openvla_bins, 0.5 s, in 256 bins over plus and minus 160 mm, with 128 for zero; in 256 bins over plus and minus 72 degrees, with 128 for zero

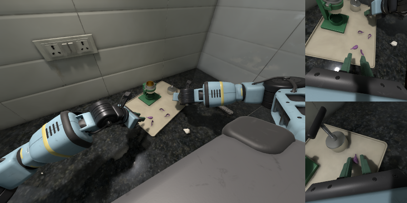R 185 -22 720, 7 2 100, 99 9 -8, 25. L -61 78 527, 47 17 86, 72 49 -49, 26. Base. Head -27 45. Camera 514, 0 -71 -71

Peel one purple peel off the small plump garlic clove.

128 128 128 128 128 128 41 128 128 128 128 128 128 61 128 128 128 128 128
